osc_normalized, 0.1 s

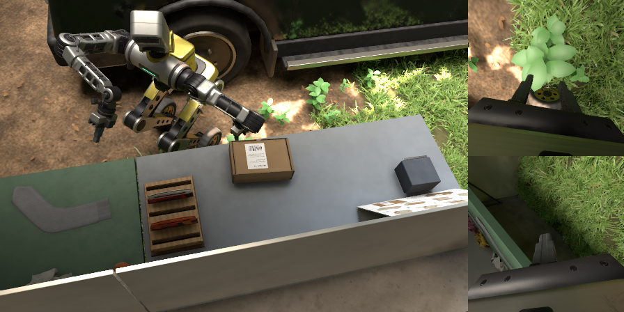R 492 37 747, 67 1 -74, -74 -1 -67, 0. L -104 387 351, -4 4 -100, 99 -14 -5, 50. Base. Camera 917 949 2146, -43 -25 -87, -57 82 5

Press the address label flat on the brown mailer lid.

[0.000, 0.000, 0.000, 0.000, 0.000, 0.000, 0.99, 0.000, 0.000, 0.000, 0.000, 0.000, 0.000, 0.09, 0.000, 0.000, 0.000]
